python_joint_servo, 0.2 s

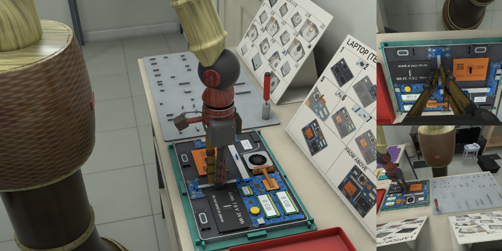R joints 31 34 42 82 -1 22 -36, 498 -280 892, -1 0 -100, -10 100 0, 11. Torso joints 409. Camera 384 -1005 1539, 6 82 -56, 99 -10 -5
arm.servo_j([0.538, 0.599, 0.726, 1.436, -0.011, 0.390, -0.626])
arm.gripper.move(0.011)
torso.move(0.409)

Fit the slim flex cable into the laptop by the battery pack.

arm.servo_j([0.538, 0.599, 0.726, 1.436, -0.012, 0.388, -0.626])
